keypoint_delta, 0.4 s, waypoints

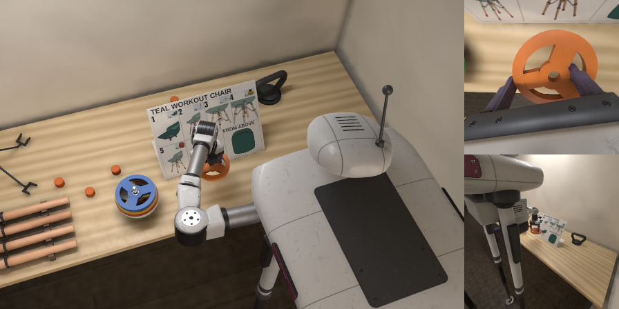R -52 1536 926, 0 100 0, 83 0 55, 88. Base. Camera 2395, 2 84 54, 100 -2 0

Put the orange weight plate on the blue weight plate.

R364477449509500501486501498 B500500500
